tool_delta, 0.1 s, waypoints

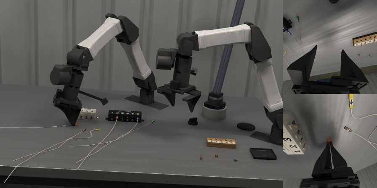R -216 686 1644, -25 96 -7, 25 0 -97, 4. L 184 583 1608, -5 100 0, 82 4 -56, 75. Camera 699, 2 32 95, 100 -6 0

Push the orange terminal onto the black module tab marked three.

R498500491500500500496 L500500500
